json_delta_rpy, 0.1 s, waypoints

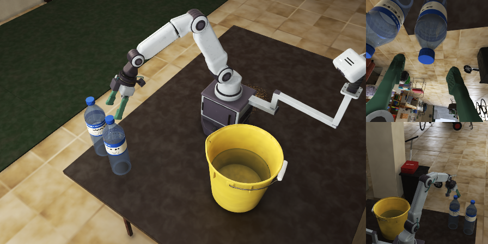R 471 -225 1119, 45 -21 -87, 43 90 0, 72. Camera 1017 493 1964, -55 -41 -73, -59 81 -1

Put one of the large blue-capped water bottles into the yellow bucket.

{"arm": {"position": {"x": 12.9, "y": -9.0, "z": -30.0}, "rotation": {"roll": -0.2, "pitch": 0.1, "yaw": 0.3}, "grip": 0.65}}
